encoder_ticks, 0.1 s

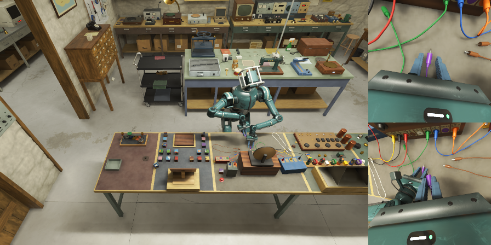R joints 107 54 -108 133 -108 66 87, 407 -145 986, 40 18 -90, 0 -98 -19, 11. L joints 59 14 -93 100 -160 69 73, 459 -67 816, 59 -27 -76, -42 -91 0, 31. Torso joints 394. Base. Camera 1552 -1057 2500, -69 16 -71, 25 97 -2
3269,2658,819,3566,816,2798,3035,11,2717,2213,987,3191,226,2836,2873,31,394,0,0,2048

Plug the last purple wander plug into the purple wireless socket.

3269,2658,819,3565,817,2798,3034,0,2716,2210,985,3185,227,2837,2871,0,393,0,0,2048
